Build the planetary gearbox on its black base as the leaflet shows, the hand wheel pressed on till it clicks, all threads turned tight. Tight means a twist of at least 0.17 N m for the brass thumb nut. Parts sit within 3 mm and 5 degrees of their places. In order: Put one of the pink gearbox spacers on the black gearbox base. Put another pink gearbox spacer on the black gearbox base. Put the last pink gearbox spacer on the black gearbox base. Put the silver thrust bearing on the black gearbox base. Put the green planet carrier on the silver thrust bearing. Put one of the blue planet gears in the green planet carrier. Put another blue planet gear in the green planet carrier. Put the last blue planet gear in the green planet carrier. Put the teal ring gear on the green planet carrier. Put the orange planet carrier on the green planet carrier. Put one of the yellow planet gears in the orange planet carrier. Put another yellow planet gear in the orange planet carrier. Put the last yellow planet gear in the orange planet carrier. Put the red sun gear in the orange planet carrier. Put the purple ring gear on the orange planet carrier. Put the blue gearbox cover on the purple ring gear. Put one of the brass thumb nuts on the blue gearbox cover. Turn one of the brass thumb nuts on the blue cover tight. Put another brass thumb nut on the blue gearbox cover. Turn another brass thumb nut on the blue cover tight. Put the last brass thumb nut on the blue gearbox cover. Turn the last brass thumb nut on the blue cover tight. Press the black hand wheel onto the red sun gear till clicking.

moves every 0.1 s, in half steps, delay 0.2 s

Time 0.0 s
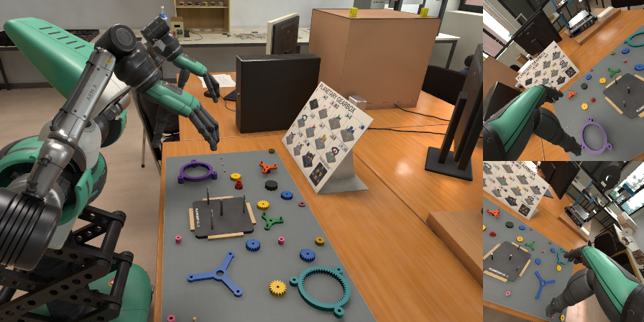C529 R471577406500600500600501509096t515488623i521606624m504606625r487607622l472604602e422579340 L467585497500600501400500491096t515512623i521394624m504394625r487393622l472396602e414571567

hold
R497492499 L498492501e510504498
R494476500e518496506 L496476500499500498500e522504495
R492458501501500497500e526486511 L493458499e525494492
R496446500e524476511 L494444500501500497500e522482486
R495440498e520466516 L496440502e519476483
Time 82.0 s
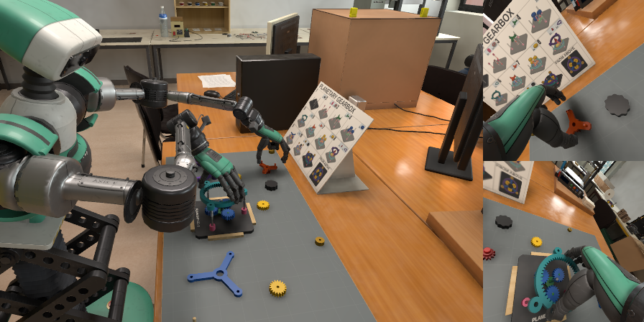C529 R488636447500600500593500462096t514483621i522609623m504609624r488606622l472601604e469588372 L529647515500600501401501487074t515498625i524408625m506409625r490460566l478461560e424594538

R502508499t500510502r500495501e501486497
Re500492500
hold
hold
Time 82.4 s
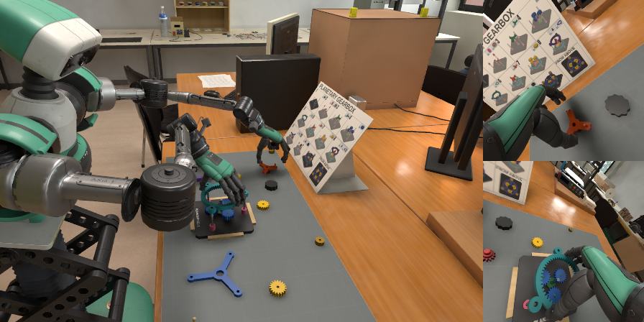C529 R489638447501600503593500462096t515483621i522609623m504609624r487605622l472601604e469586370 L529647515500600501401501487074t515498625i524408625m506409625r490460566l478461560e424594538

hold
R497514499502500499500
R497528499504500498500
R499540498
R500544500
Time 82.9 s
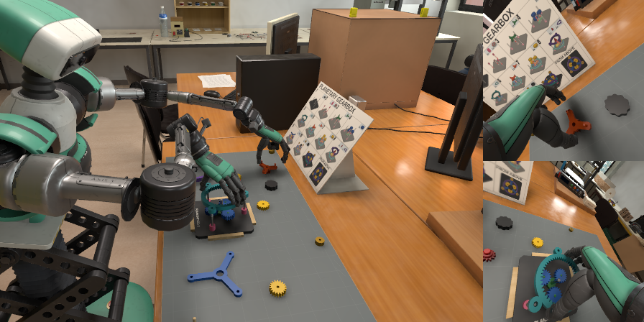C529 R488639447501600503593500462096t515483621i522609623m504609624r487605622l472601604e469586370 L529647515500600501401501487074t515498625i524408625m506409625r490460566l478461560e424594538

R500540500
R498530501
R498516501
Rt497510502r501495501
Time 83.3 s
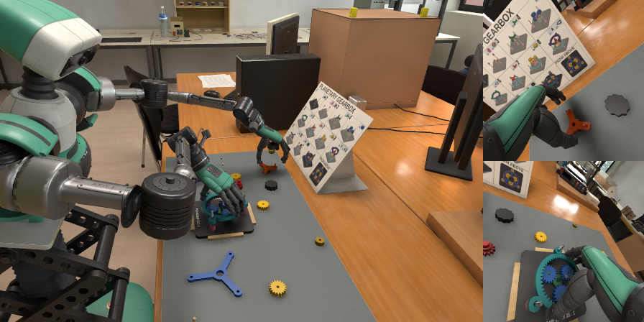C529 R488647447501600504593500462096t516483621i521609623m504609624r487605622l472601604e468590370 L529648515500600501401501487074t515498625i524408625m506409625r490460566l478461560e424594538

hold
hold
R499498498t499505501i499495502m500497501r501497501 L497512499t500497500i500506501m501505501
Rt501500500i499500500m500500501r499500500 L495526498503500501500
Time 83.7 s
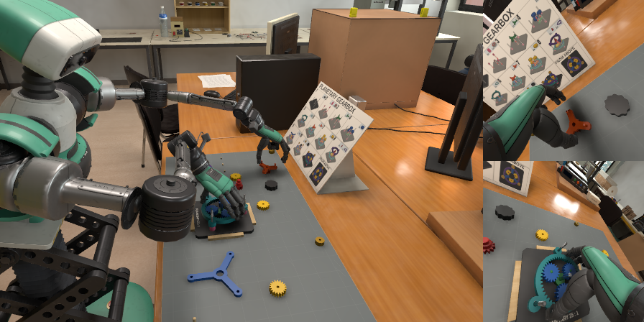C529 R488649447502600504593500462096t515483621i522609623m504609624r487605622l472601604e468591370 L529647515500600501401501487074t515498625i524408625m506409625r490460566l478461560e424594538

R500498500t500499499i500501499m500501499r500501500l500501499 L496530500t500497500i500505500m500505500
R500496500t500498499i500501499m500501499r500502500l500502499 L497524499t500497500i500503500m500505500
R500482500t500498499i500502499m500502498r500502499l500503498e503486501 L498516501t500497500i500504500m500505500
R500466500t500498498i500503498m500503498r500503499l500503498e504478500 Lt500497500i500505500m500505500
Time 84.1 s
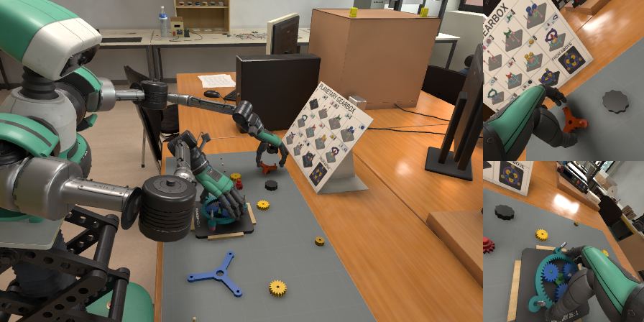C529 R488649447502600504593500462096t516482620i521610622m504610624r487606622l472601604e468591370 L528652515500600502401500487067t515495625i524414626m507414625r490460566l478461560e424595538

R500440500t500494496i500508494m500509493r500512492l501509494e504470498 Lt500497500m500505500
R502422495500498500500t499491495i500509493m500510493r501511493l500511492e504452490 Lt500496500i500505500m500505500
R514430472500486500500t497494497r501510493l500510492e500438459 Lt500496500i500505500m500505500
R529454444498474501500t500497498r500506496e491452421 Lt500496500i500505500m500505500
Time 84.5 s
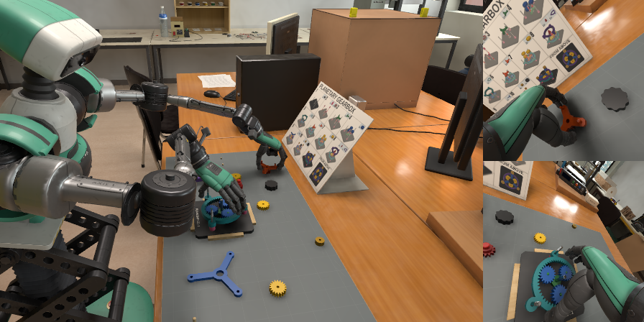C529 R488643447502600504593500462096t516478618i521614619m504615621r487611619l472606601e469587370 L528654515500600502401500487057t515492625i524419626m506420625r490460566l478461560e423596538

R543478421498464501500 Lt500496500i500506500m500505500
R548492408498458501500t501500499l499504496 L501498497t500496500i500506500m500505500
R548500404497456499500l499504496 Lt500500499i500506500m500505500
R551500405497454499500l499504496 L500496500t500497499i499502499m500501499
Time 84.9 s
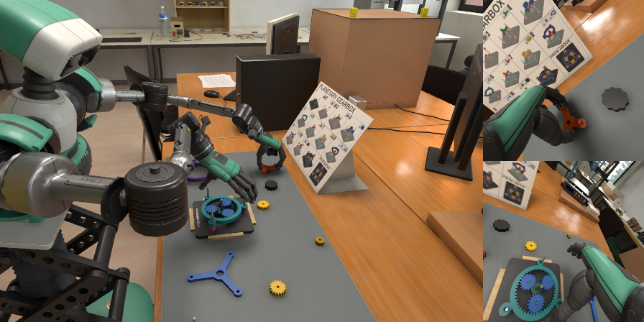C529 R494632437501600504598500478096t515472614i521621614m504622616r487622612l472614595e467578355 L528654515500600502401500487047t515487625i524425626m506426625r490460566l478461560e423596538

R551502405497452499500 L498482501t501492499i499502499m500502499r500500499l500500499
R551504405498452501500 L497464499500502500500t501486499i499503499m500503499r500500497l501500497e499480507
R549512405497456499500 L493444490500504500500i499505499m500504499
R549520405499458498500 L485434476498508501500t501487499i499507499m500506498r500500497l501499497
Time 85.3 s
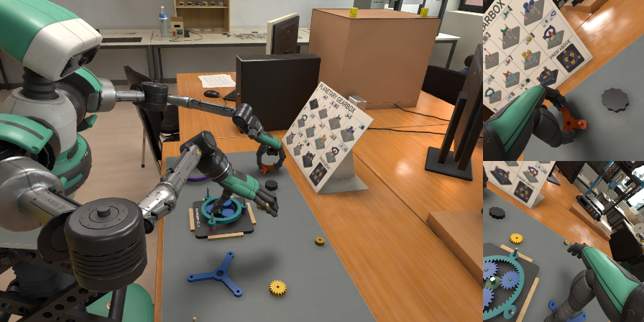C529 R504632417499600502599500512096t515473614i521621614m504622616r487623611l472615594e455579331 L528653515500600502401500487044t515487624i524428625m506428625r490460566l478461560e423596538

R546530409499460498500 L470452445498522501500i499508499m500507498r500500497l501500497
R547534411499460498500 L456476421500534500500t500488499r500500497l500500498
R545534416497460499500 L448488409500538500500r500500497l500500498
R540532425497464497500 L447486405500538500500
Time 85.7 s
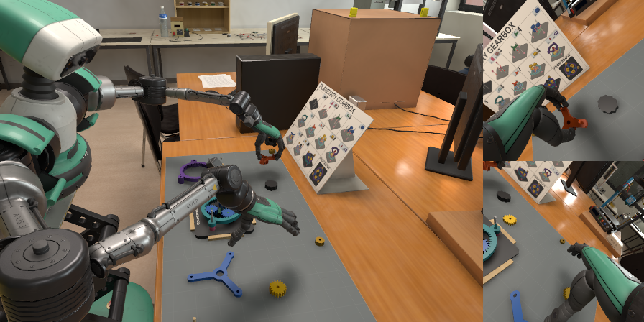C529 R514636397499600501591501542096t515473614i521621614m504622616r487623611l472615594e443580318 L525641509500600501400500495042t515485624i524428626m506428625r490460562l479460556e422591540

R528526449498476496500e494500496 L446478408500538500500i499506499m500505499r500499497l500499498e495490504
R514522472499488498500 L447470410498538501500
R505510491 L449466411498536501500
L448470409501536502500r499499499l500499498
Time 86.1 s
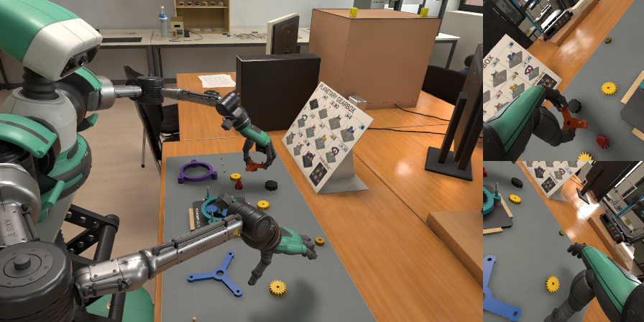C529 R522644382499600500578501562096t515473614i521621614m504622616r487623611l472615594e439582315 L514638489501600502403500522042t515486624i524428626m506429625r491460559l479460553e420591542

L448476407501538502500
L448486407498540501500
L448494407498540501500r500499499e522500484
L448498407500538500500e526500478
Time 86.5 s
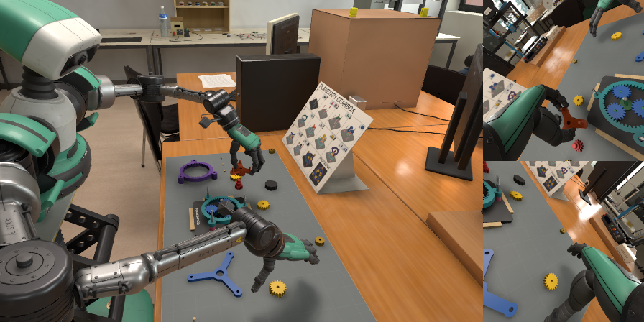C529 R523645381499600500577501564096t515473614i521621614m504622616r487623611l472615594e439582316 L504632470501600502412500547042t514486624i524428626m506429625r490459557l478459551e422590541

L452502416500536500500e525502476
L460504430500532500500
L475518456499518503500
R500500500500498500500 L487526479498506501500
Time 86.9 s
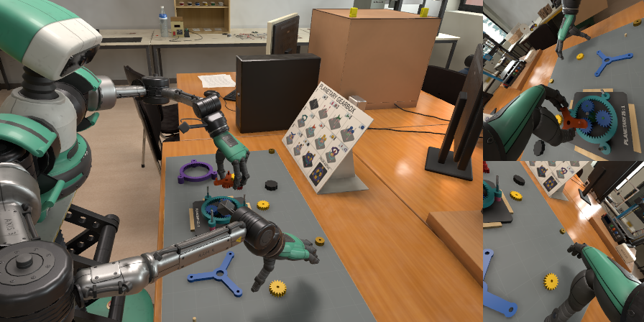C529 R523645381500600500577501564096t515473614i521621614m504622616r487623611l472615594e439582316 L493631451501600501428500570042t514486624i524428626m506429625r490458556l478458551e426590537

L496520495
R498498501 L500506500500500500500
L500500500
hold
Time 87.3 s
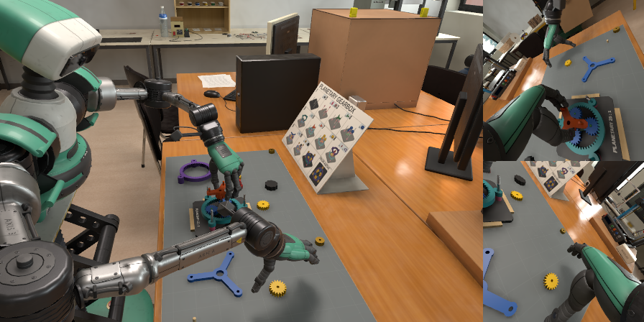C529 R523645381499600500577501564096t515473614i521621614m504622616r487623611l472615594e440582316 L489635445501600501435500576042t514486624i524428626m506429625r490458556l478458551e428593535

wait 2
Ri500499501
Rt500502503i500496504m500497502r500491504l499502498
Rt502507505i501491507m501492505r500459505l501481510
Rt502512507i502486508m502488507r502426480l504445508
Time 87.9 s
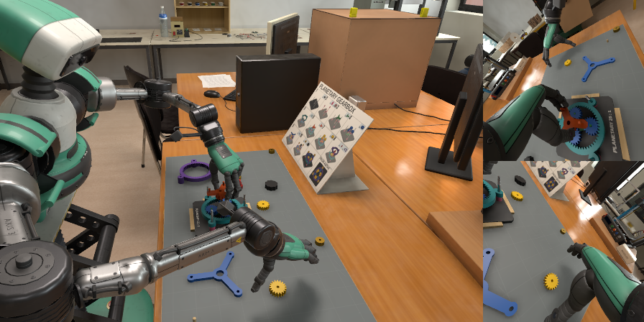C529 R523645381499600500577501564096t515473614i521621615m504622616r487622612l472615594e439582316 L489636445501600501435500576042t514486624i524428626m506429625r490458556l478458551e428593534

Rt502512506i502489506m502488507r502433455l507428481
Rm501492505r505465454l506448456
Rt498504502r502494476l505481462
Rr500499492l501498484
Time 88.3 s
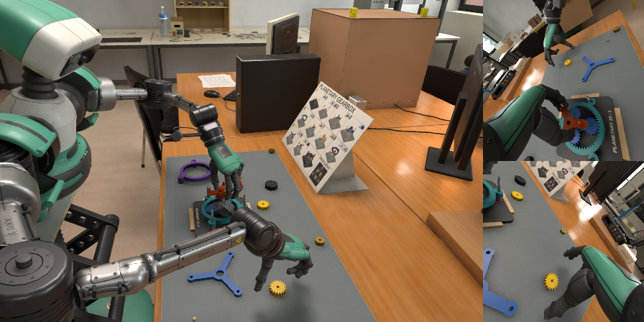C529 R523645381499600500577501564096t517485622i523607623m506609624r490543582l476547590e439582316 L489636445501600501434500576042t514486624i524428626m506429625r490458556l478458551e428593534

Rr500499496l501500495
Rl501500496
Rl500501497
Rt500505502i500490502m500494500l500500499 L502502499498502501500
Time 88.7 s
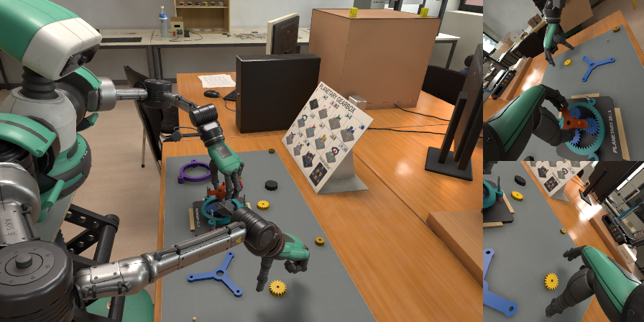C529 R523645381499600500577501564096t515488623i524606624m506607625r490540567l479539562e439582316 L489636445501600501434500576042t514486624i524428626m506429625r490458556l478458551e428593534

R500498500t500511502i500484502m500488500 L505508496498504501500
Rt500511501i500485501m500489500 L505512496498504501500
Rt500512500i500490500m500488500 L503512497
R500498500t500509500i500497500m500488500 L500508500
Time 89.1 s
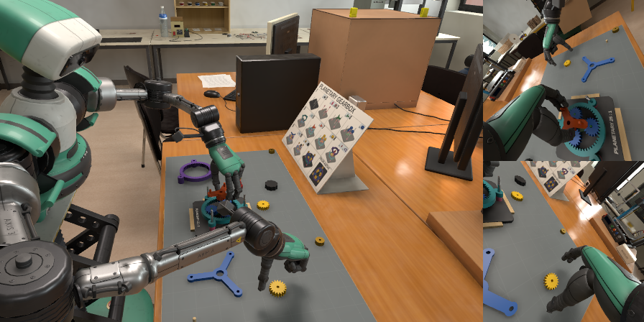C529 R523645381499600500577501564085t515496625i524593626m506598625r490540566l479539560e439582316 L490637445500600500436500577042t514486624i524428626m506429625r490458556l478458551e428593534

Rt500505500i500497500m500495500 L500504500
Rt500504500i500497500m500496500
Rt500503500m500498500
Rt500503500
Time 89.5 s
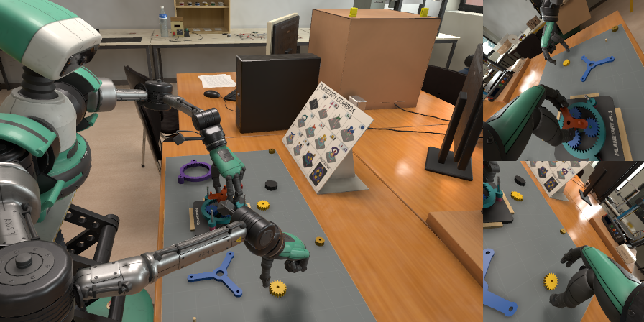C529 R523645381499600500577501564066t515506625i524587626m506587626r490540566l479539560e439582316 L490638444500600500436500577042t514486624i524428626m506429625r490458556l478458551e428594534

Rt500503500i500499500m500498500l500500499
Rt500501500m500499500
Rt500502500m500498500 L498508501
Rt500500499m501500500l501500500 L498526501
Rm500501500 L498540501
Rt500499500m500501500 L500542500
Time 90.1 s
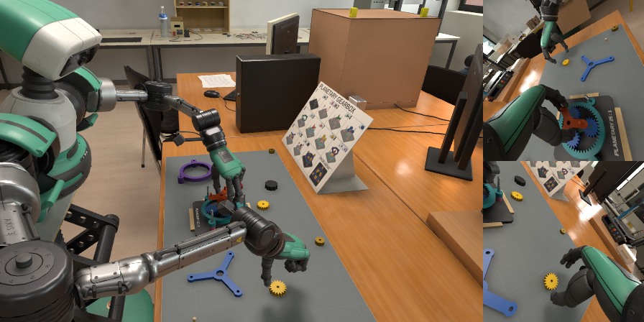C529 R523645381499600500577501564059t515510625i523584626m506584626r490540566l478539559e439582316 L490640444500600500436500577042t514486624i524428626m506429625r490458556l478458551e428594534

L500530500
L500514500
hold
hold
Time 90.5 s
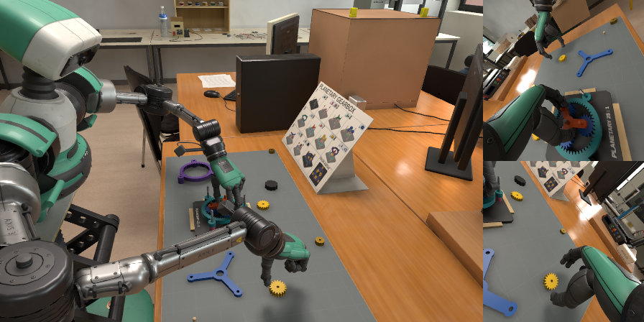C529 R523645381499600500577501564060t515509624i523584626m506584626r490540566l479539559e439582316 L490647444500600500436500577042t514486624i524428626m506429625r490458556l478458551e427598533

Lt501491499i499505499m500504499r500499500
L500496500t500497500i500502500m500502500
Lt500501500i500499500m500499500r500501500
L500496500t500501500i500499500m500499500r500501500
L498484501t500502500i500498500m500498500
L501466502t500502500i500498500m500497500
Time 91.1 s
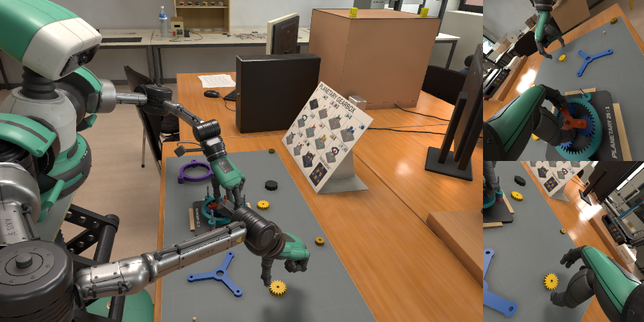C529 R523645381499600500577501564060t515509624i523584626m506584626r490540566l479539559e439582316 L490647444500600500436500577044t515487625i524427626m506428626r490458556l478458551e427598533

L506440504t500505500i500493500m500492500r500500501l500501501
L517426510500498500500t500506500i500490500m500489500r500502503l501503503e512464502
L548444525500486500500t500503500m500492500r500501506l500502505e512468497
L577474543500472500500t500499500r500501504
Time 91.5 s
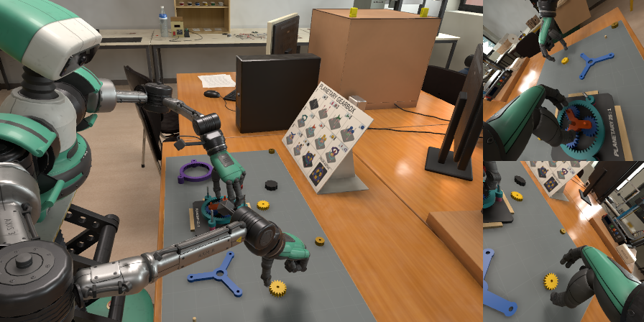C529 R523645381499600500577501564060t515509624i523584626m506584626r490540566l479539559e439582316 L491640445500600500436500577051t514490625i524424626m506423626r490458556l478459551e428595534

L591492551500466500500r500500503l500500502
L592502552502466499500r500500502l500499503
L587518548502470499500r500500502
L574536541502476499500r500500502l501500502
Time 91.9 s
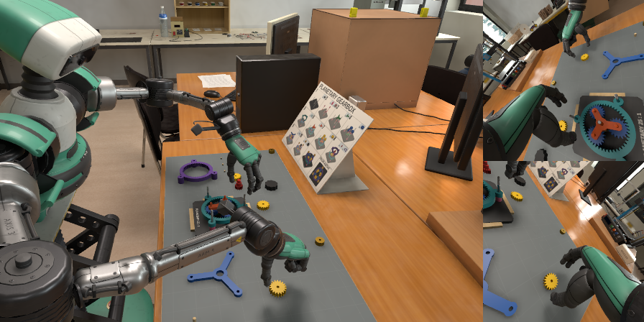C529 R523645381499600500577501564060t515509624i523584626m506584626r490540566l479539559e439582316 L505633453500600500425500566061t514492625i524416626m506416626r490460562l478461556e431591532

L543560525502484499500r500500502l501500501e507516486
L517574508r500500502e500524494
L503566501l500500501e497526497
L497548499e495520498
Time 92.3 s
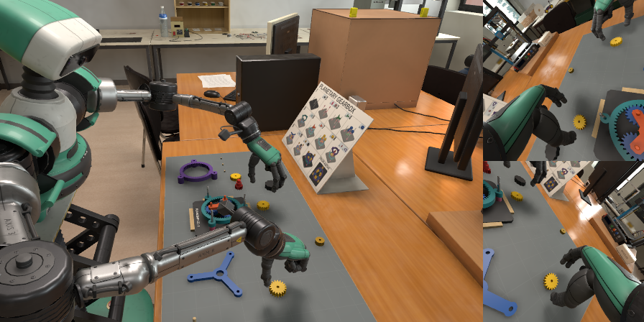C529 R523645381499600500577501564060t515509624i523584626m506584626r490540566l479539559e439582316 L519640461500600501414499551061t514491625i524416626m506416626r490460564l479461558e434593528

L498524501
hold
hold
hold
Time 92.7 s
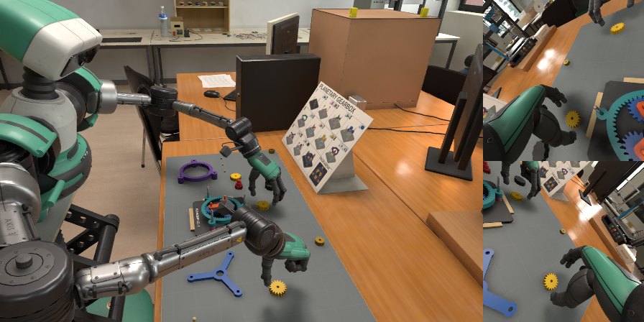C529 R523644381499600500577501564060t515509624i523584626m506584626r490540566l479539559e439582316 L520650461500600501414500551061t514491625i524416626m506416626r490460566l479461559e433597527

L499512498499500498500t501498500i499501500m500503500
L498524496t501496500i499504500m500505500
L499528498m500505500
L499524498t500496500i500503500m500506500
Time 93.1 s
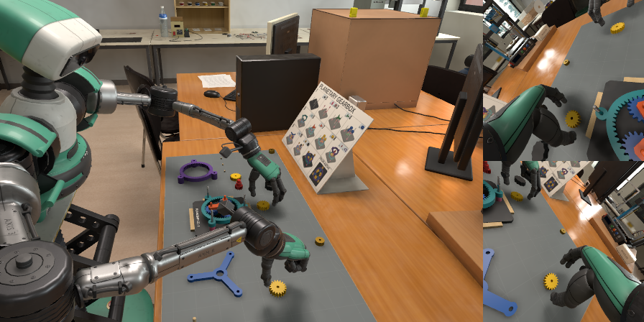C529 R523645381499600500577501564060t515509624i523584626m506584626r490540566l479539559e439582316 L519651461501600501414500551060t515491625i524416626m506416626r490460566l479461559e433597527

L500516500t500496500i500505500m500506500
Lt500496500m500506500
Lt500496500i500506500m500506500
Lt500496500i500507500m500506500
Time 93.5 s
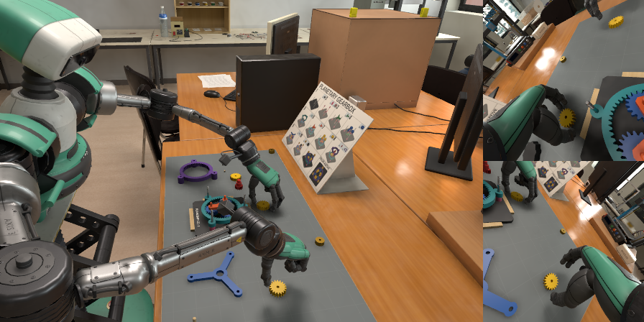C529 R523645381499600500577501564060t515509624i523584626m506584626r490540566l479539559e439582316 L519656461501600501414500551049t515486625i523420626m506424626r490460566l479461559e433600526

Lt500496500i500507500m500506500
Lt500495500i500507500m500506500
Lt500495500i500507500m500506500
Lt499500500i500507500m500503500
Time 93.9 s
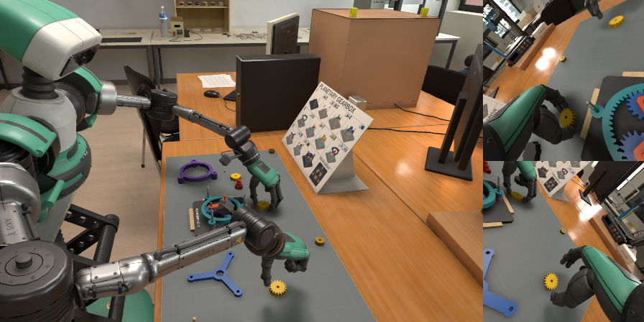C529 R523645381499600500577501564060t515509624i523584626m506584626r490540566l479539559e439582316 L519656461501600501414500551036t515481625i523429626m506431626r490460566l479461559e433600526

Li500507499m500501499
L498496501t500494499i500503499m500503499
L498482501t501488498i500502499m500505498r500500499l500500499
L497462499t502487498r500500497l501500497
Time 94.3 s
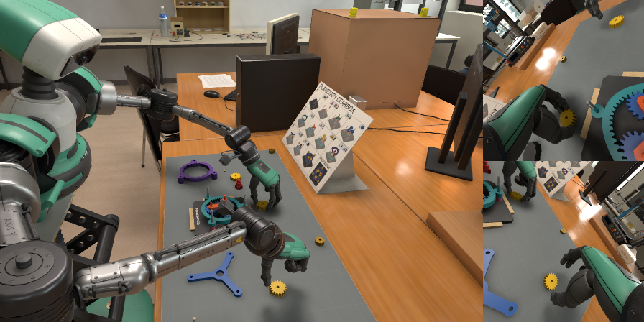C529 R523645381499600500577501564060t515509624i523584626m506584626r490540566l479539559e439582316 L519656461501600501414500551031t515481625i524436626m506435626r490460566l479461559e433600526

L495434498i499504499m500505498
L485416495500498500500m500506498r500500497l501500497e502464514
L464412491501492502500i499505498r500500497e494460522
L438426487501488502500t501489498i499506498r500500497l500500498e484470529
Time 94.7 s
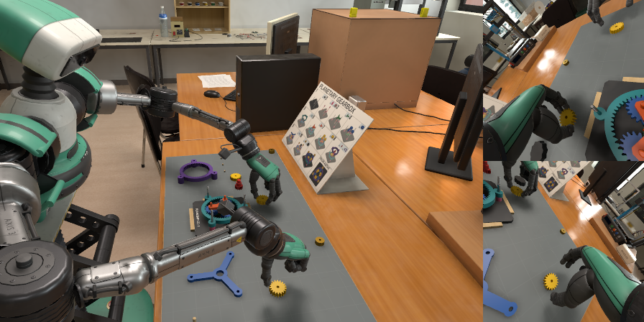C529 R523645381499600500577501564060t515509624i523584626m506584626r490540566l479539559e439582316 L519649461501600501414501551029t515479625i524435626m506435626r490460563l479460557e433597527

L414454482498484501500t501488497r500500497l500500498e475484532
L400486479498480501500t501486497m500507497r500500497l500500498e472496531
L402508478501478502500l500499498
L415518479501482502500r499499498l500499498
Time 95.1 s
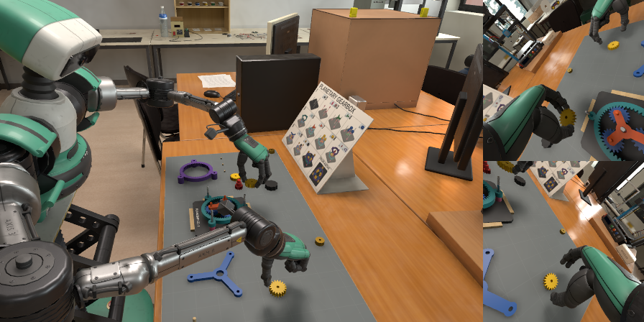C529 R523645381499600500577501564060t515509624i523584626m506584626r490540566l479539559e439582316 L508634458501600501410501544028t516479625i524436625m506435626r491460560l479460554e430591533

L447528488499490503500
L479534496499496503500
L496524500r500498499l500499499
L499510498
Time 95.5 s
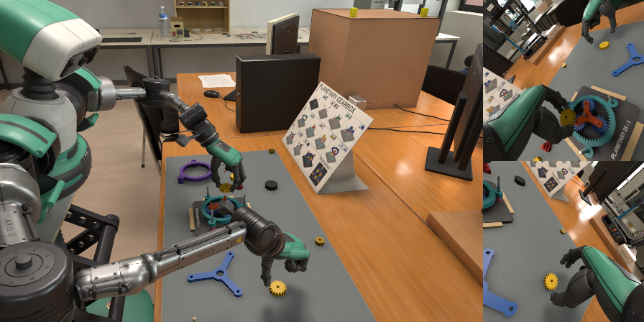C529 R523645381499600500577501564060t515509624i523584626m506584626r490540566l479539559e439582316 L491637454501600500406501533028t516479624i524435625m506435625r490460557l479459552e425593537

hold
hold
hold
L501504502504498498500
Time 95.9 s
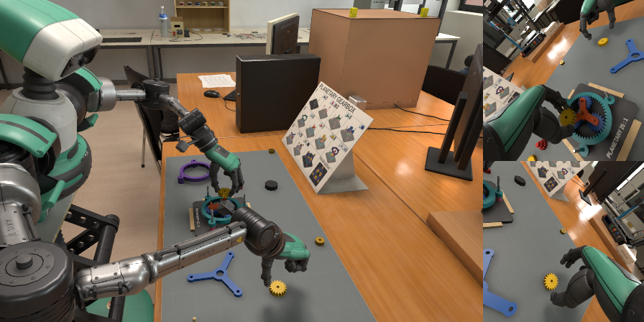C529 R523645381499600500577501564060t515509624i523584626m506584626r490540566l479539559e439582316 L490640454500600500405500532028t516479624i524435625m506435625r490458556l478458551e425594537

L503508501506494498500
L500512500
L499512498
L500514500
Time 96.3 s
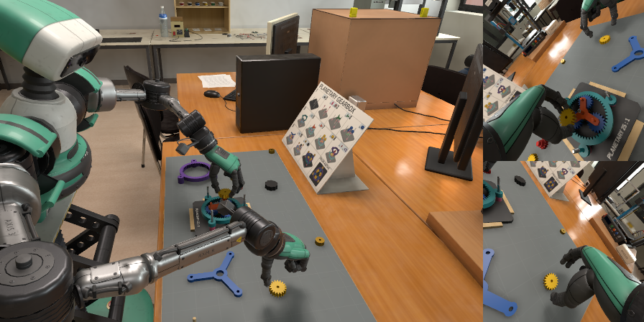C529 R523645381499600500577501564060t515509624i523584626m506584626r490540566l479539559e439582316 L490641454501600502405500530028t516479624i524435625m506435625r490458556l478458551e426595536

L500514500
L500510500
hold
hold
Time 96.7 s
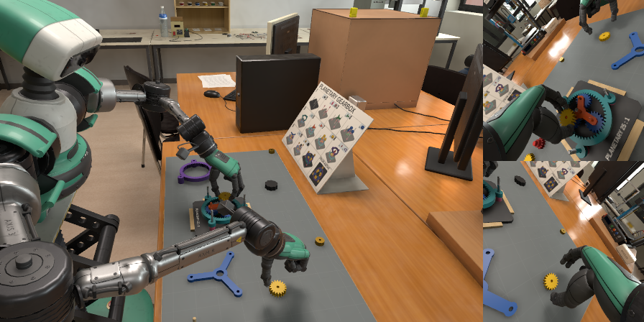C529 R523645381499600500577501564060t515509624i523584626m506584626r490540566l479539559e439582316 L490644454501600503405500530028t516479624i524435625m506435625r490458556l478458551e426596536

hold
R498514501t500505500i500496500m500495500 Lt501493499i500503499m500504499
R498530501 L498496501t500501500i500501500m500501500
R498538501t500505500i500496500m500495500 Li500499500m500499500
R500536500t500504500i500495500m500495500 L500496500t500501500i500498500m500498500
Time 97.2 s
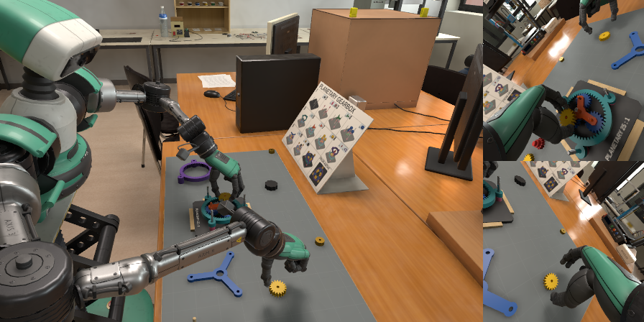C529 R523646381499600500577501564058t515510624i523583626m506583626r490540566l479539559e440582316 L490644454501600503405500530029t516479624i524435625m506435626r490458556l478458551e426596536

R500534500t500504500i500495500m500495500 L500482500t500501500i500497500m500497500
R500528500t500504500i500495500m500494500 L502464504t500502500i500497500m500497500
R498516501t500504500i500494500m500494500 L503448518500506500500t500507500i500489500m500489500r500500503l500501503e493470514
Rt500504500i500494500m500494500 L506444541500516500500t500512500i500485500m500485500r500501504
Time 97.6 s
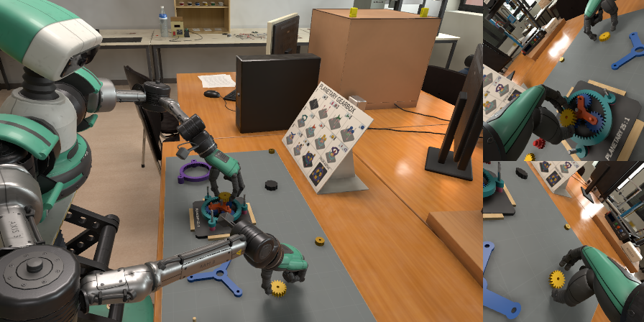C529 R523653381499600500577501564046t515516624i523577626m506576626r490540566l479539559e440585316 L490643454501600503405500530033t516481625i524433626m507433626r490458556l478458551e426596536

Rt500504500i500494500m500494500 L510458574500526500500i500486500m500486500r500503504l501502506
Rt500504500i500493500m500494500 L512484601498536501500t500504500r500501505
Rt500505500i500493500m500494500 L516502615498542501500r500500504l500500503
Rt499500500i500493500m500499500 L518512614498544501500r500499503l500500502
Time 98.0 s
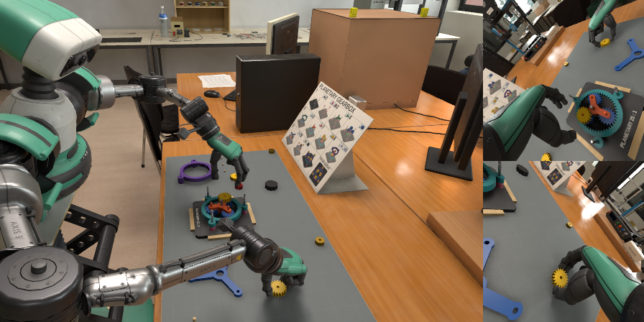C529 R523655381499600500577501564034t515520625i523570626m506569626r490540566l479539559e441585317 L492633462501600503408500539058t515491625i524418626m507418626r490459560l478460555e421590542

Rt500505499i500498499m500498499 L517526608498540501500r500500502
R500498500t501510498i499497498m500496498r500501498l500501499 L515542602500536500500t500499500r500500502e469502515
R500482500t502515497i499496498m500495498r500500497l500500497 L514554590500530500500l500500501
R497464508i499494498r500500497 L511558571500526500500
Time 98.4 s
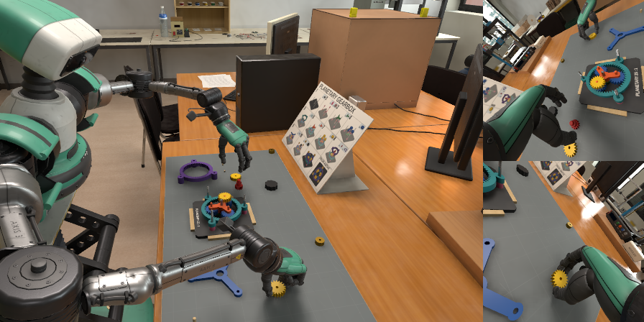C529 R523655381499600500577501564030t515520625i524565626m506566626r490540566l479539559e441585317 L495636486501600501423500564061t515491625i524415626m507415626r490459564l478461559e408589549

R482460536500502500500m500494498r500500497l501500497e503484501 L505554542500516500500
R465468567r500500497e509488507 L501544519
R453472589500504500500i499493499r500500497l501501498e520490516 L500524504
R449472600 L500508500
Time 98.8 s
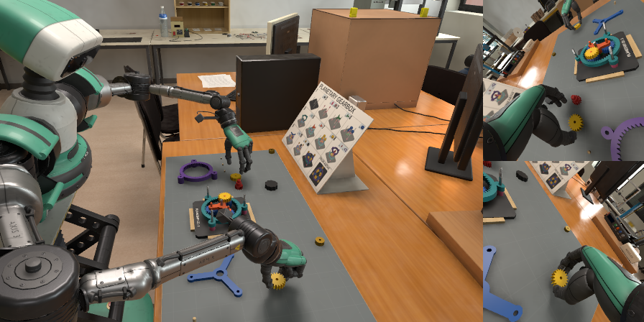C529 R521650384499600500577501564029t516522624i524566625m506566626r490540562l479539556e440584316 L497647501501600500436500577061t515491625i524415626m507415626r490459566l478461559e406592550

R451462599500504500500r500501497l500500498 L500500500
R451452595
R452446592501504502500r500501498l500500498
R451452595e542482543
